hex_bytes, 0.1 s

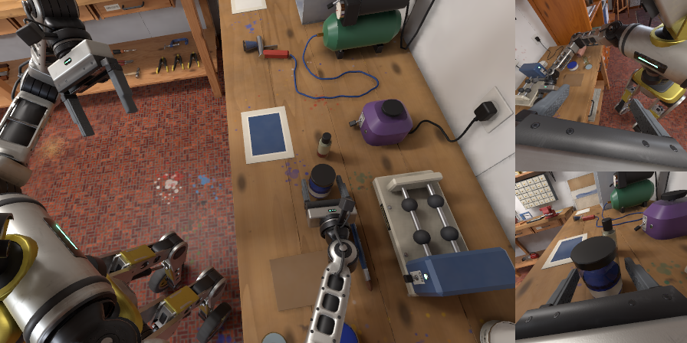R 109 662 273, -8 30 95, 100 1 8, 82. L -318 373 298, 32 55 -77, -92 38 -11, 110. Camera 717, -9 90 43, 100 9 0

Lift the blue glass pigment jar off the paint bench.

7EC80280080381C7F7405800800800800800800000
